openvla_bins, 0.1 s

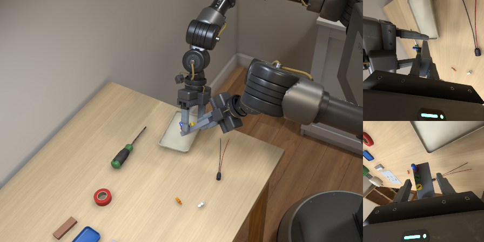R 36 14 1392, -4 95 30, 66 -20 72, 64. L 68 8 1354, -65 34 68, 39 92 -10, 15. Camera 1172, -8 -67 -74

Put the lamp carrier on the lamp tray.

128 128 128 128 128 128 71 128 128 128 128 128 128 0
